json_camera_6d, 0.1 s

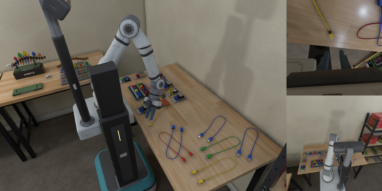R 37 139 1202, -22 96 19, 70 29 -65, 27. Base. Camera 910, -7 -80 -60
{"arm": {"position": [0.037, 0.139, 1.202], "rotation": [0.677, 0.009, 0.736, 0.703, 0.289, -0.650], "gripper": 0.027}, "base": [0.000, 0.000, 0.000]}

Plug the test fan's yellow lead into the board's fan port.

{"arm": {"position": [0.035, 0.160, 1.207], "rotation": [0.587, -0.026, 0.809, 0.772, 0.320, -0.550], "gripper": 0.027}, "base": [0.000, 0.000, 0.000]}
